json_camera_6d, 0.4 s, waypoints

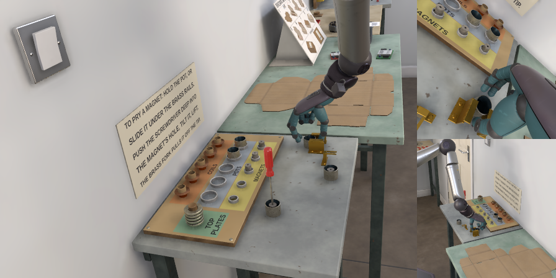R 274 -6 1126, 15 88 44, -92 -4 39, 44, tips 15 18 125, 24 76 125, 6 76 125, -10 40 66, -22 40 59. Base. Camera 554, -15 -88 -44
{"arm": {"position": [0.274, -0.006, 1.126], "rotation": [-0.358, 0.466, -0.809, -0.921, -0.037, 0.387], "gripper": 0.044, "thumb": [0.015, 0.018, 0.125], "index": [0.024, 0.076, 0.125], "middle": [0.006, 0.076, 0.125], "ring": [-0.010, 0.040, 0.066], "little": [-0.022, 0.040, 0.059]}, "base": [0.000, 0.000, 0.000]}

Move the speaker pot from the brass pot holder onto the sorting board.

{"arm": {"position": [0.275, -0.001, 1.128], "rotation": [-0.358, 0.467, -0.808, -0.921, -0.038, 0.387], "gripper": 0.034, "thumb": [0.015, 0.024, 0.124], "index": [0.024, 0.071, 0.125], "middle": [0.006, 0.072, 0.125], "ring": [-0.010, 0.040, 0.066], "little": [-0.022, 0.040, 0.059]}, "base": [0.000, 0.000, 0.000]}
